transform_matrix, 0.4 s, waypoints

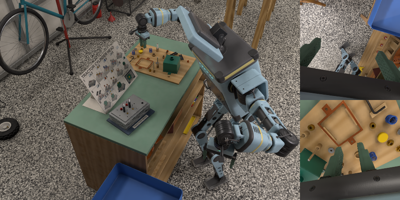R 317 -615 158, 0 1 -100, 29 -96 -1, 30. L 374 512 257, 0 0 -100, 70 -72 0, 110. Base. Camera 897 1117 1399, -24 -67 -70, -93 37 -4
right matrix: 0.956 0.293 -0.002 0.317 0.293 -0.956 0.009 -0.615 0.001 -0.009 -1.000 0.158; gripper: 0.030
left matrix: 0.716 0.698 -0.001 0.374 0.698 -0.716 0.000 0.512 -0.001 0.000 -1.000 0.257; gripper: 0.110
base: 0.000 0.000 0.000

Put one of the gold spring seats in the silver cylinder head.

right matrix: 0.698 0.716 0.008 0.276 0.716 -0.698 -0.001 -0.744 0.005 0.006 -1.000 0.096
left matrix: 0.716 0.698 -0.001 0.374 0.698 -0.716 0.000 0.512 -0.001 -0.001 -1.000 0.257
